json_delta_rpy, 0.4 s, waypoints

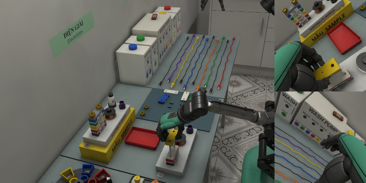R 518 -297 339, 0 0 -100, 100 0 0, 96, tips 15 -12 123, 21 106 124, 4 106 125, -13 107 122, -28 104 102. L 522 612 162, 1 -5 -100, -100 10 -1, 25, tips 15 -27 124, 21 -67 125, 4 -67 125, -12 -65 122, -28 -65 109. Base. Camera 292 1412 929, 34 -76 -56, -93 -35 -8

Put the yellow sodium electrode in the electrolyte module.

{"right": {"position": {"x": -0.3, "y": 0.0, "z": 0.2}}, "left": {"position": {"x": -0.3, "y": -0.5, "z": -6.9}, "rotation": {"roll": 0.1, "pitch": -0.3, "yaw": 0.2}, "grip": 0.10, "thumb": {"thumb_x": -0.3, "thumb_y": -20.2, "thumb_z": -6.1}, "index": {"index_x": 0.0, "index_y": 12.0, "index_z": -3.0}, "middle": {"middle_x": 0.0, "middle_y": 5.0, "middle_z": -2.0}, "ring": {"ring_x": 0.0, "ring_y": 5.0, "ring_z": -2.0}, "little": {"little_x": 0.2, "little_y": -0.7, "little_z": 0.0}}, "base": {"forward": -0.1, "left": 0.0, "turn_left": 0.0}}
